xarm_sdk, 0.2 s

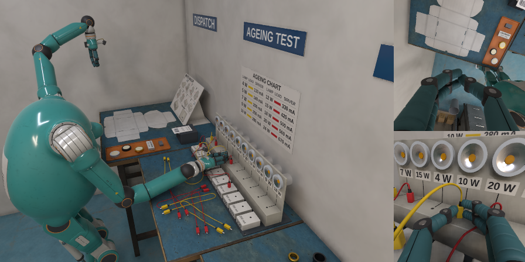R 700 -262 82, 100 8 -1, 8 -98 17, 5, tips 0 -10 145, 12 11 146, -12 12 146. L 330 511 467, 0 0 -100, 0 -100 0, 0, tips 0 6 145, 12 -3 146, -12 -3 146. Base. Camera -40 -1202 824, 47 76 -45, 84 -54 -3
right.set_servo_cartesian([699.7, -262.0, 82.2, 92.9, -80.4, 91.9])
right.set_gripper_position(35)
right.move_thumb(0.0, -10.5, 144.6)
right.move_index(11.5, 11.4, 145.9)
right.move_middle(-11.5, 12.3, 146.5)
left.set_servo_cartesian([330.1, 511.1, 466.5, -180.0, -0.1, 0.1])
left.set_gripper_position(0)
left.move_thumb(0.0, 5.8, 144.8)
left.move_index(11.5, -3.0, 146.4)
left.move_middle(-11.5, -3.0, 146.4)
base.move(0.0, 0.0, 0.0)

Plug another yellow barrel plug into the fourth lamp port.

right.set_servo_cartesian([699.4, -262.0, 82.1, 93.0, -80.5, 91.8])
right.set_gripper_position(60)
right.move_thumb(0.0, -16.5, 144.6)
right.move_index(11.5, 16.4, 145.9)
right.move_middle(-11.5, 16.3, 145.5)
left.set_servo_cartesian([330.1, 511.1, 466.7, -180.0, -0.1, 0.1])
left.set_gripper_position(3)
left.move_thumb(0.0, 3.8, 143.9)
left.move_index(11.5, -1.6, 145.9)
left.move_middle(-11.5, -1.6, 145.9)
base.move(0.0, -0.1, 0.0)
